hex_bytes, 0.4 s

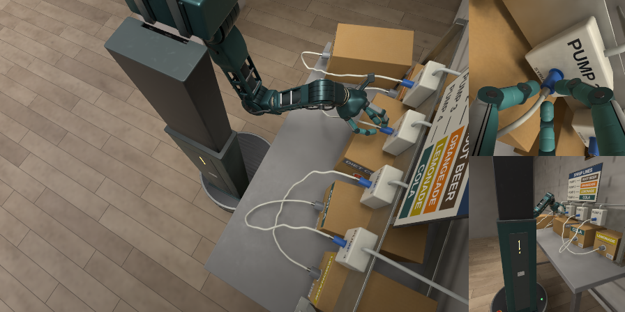R 362 776 362, 76 47 -44, -22 -44 -87, 24, tips 0 -20 152, 18 10 153, -18 10 153. Base. Camera 1028, -11 94 33, 99 11 0

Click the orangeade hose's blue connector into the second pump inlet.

806805815800800800FFF8008B87A77147717748ED785775800800800
